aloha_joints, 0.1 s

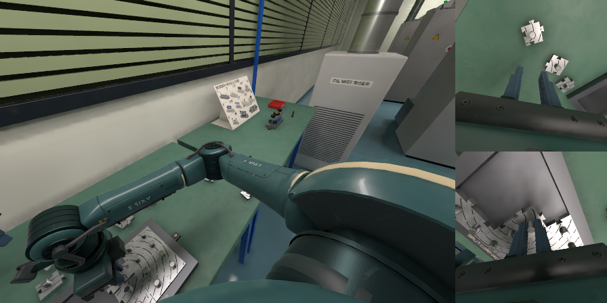R joints 74 4 -87 98 -106 94 7, 354 69 47, 0 0 -100, 100 -7 0, 13. L joints 100 35 -111 67 -76 80 -10, 580 262 110, 0 0 -100, -64 -77 0, 28. Torso joints 402. Base. Camera 96 -56 495, 62 -52 -59, -64 -77 0
[1.748, 0.607, -1.934, 1.166, -1.329, 1.391, -0.178, 0.26, 1.288, 0.071, -1.523, 1.705, -1.850, 1.632, 0.120, 0.12, 0.402, 0.000, 0.000, 0.000]

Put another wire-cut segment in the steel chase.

[1.748, 0.608, -1.934, 1.167, -1.330, 1.391, -0.178, 0.26, 1.282, 0.071, -1.530, 1.701, -1.857, 1.626, 0.119, 0.00, 0.402, 0.000, 0.000, 0.000]
